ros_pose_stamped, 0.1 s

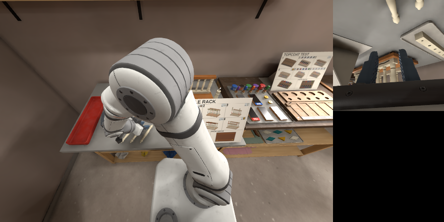R 332 311 135, 54 -36 -76, 57 82 1, 32. Base. Camera -1 156 707, 62 5 -79, 8 -100 0
pose: {position: {x: 0.3316, y: 0.3110, z: 0.1348}, orientation: {x: 0.279, y: 0.896, z: -0.100, w: 0.332}}
gripper: {position: 0.0322}
base: {forward: 0.0000, left: 0.0000, turn_left: 0.000}

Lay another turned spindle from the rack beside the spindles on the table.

pose: {position: {x: 0.3684, y: 0.2803, z: 0.1670}, orientation: {x: 0.367, y: 0.896, z: -0.093, w: 0.231}}
base: {forward: -0.0001, left: 0.0000, turn_left: 0.000}
